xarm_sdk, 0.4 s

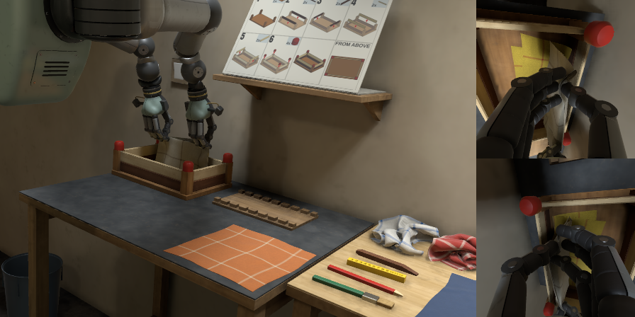R 711 -72 146, 24 -12 -96, -96 14 -26, 3, tips 0 -5 141, 23 10 144, 0 16 145, -23 -5 144. L 730 115 129, 25 -11 -96, 96 -14 26, 1, tips 0 16 143, 23 4 144, 0 -2 146, -23 4 144. Base. Camera -612 -873 480, 86 44 -24, 48 -88 9
right.set_servo_cartesian([711.2, -72.0, 146.1, -164.9, -4.5, -99.7])
right.set_gripper_position(19)
right.move_thumb(0.0, -4.8, 141.0)
right.move_index(23.0, 9.8, 144.3)
right.move_middle(0.0, 15.7, 145.1)
right.move_ring(-23.0, -4.8, 144.3)
left.set_servo_cartesian([729.7, 115.5, 129.3, 164.9, 4.2, 80.7])
left.set_gripper_position(4)
left.move_thumb(0.0, 16.2, 143.1)
left.move_index(23.0, 4.4, 144.0)
left.move_middle(0.0, -2.1, 145.9)
left.move_ring(-23.0, 4.0, 144.2)
base.move(0.0, 0.0, 0.0)

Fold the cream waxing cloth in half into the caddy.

right.set_servo_cartesian([701.9, -70.5, 141.8, -166.1, -4.5, -99.6])
right.set_gripper_position(0)
right.move_thumb(0.0, -2.6, 140.0)
right.move_index(23.0, 10.6, 144.4)
right.move_middle(0.0, 14.1, 144.7)
right.move_ring(-23.0, -6.6, 144.3)
left.set_servo_cartesian([720.1, 116.8, 125.8, 166.6, 4.4, 80.8])
left.set_gripper_position(0)
left.move_thumb(0.0, 8.2, 140.0)
left.move_index(23.0, 5.3, 143.3)
left.move_middle(0.0, 3.6, 143.6)
left.move_ring(-23.0, 5.4, 143.8)
base.move(0.0, 0.1, 0.0)
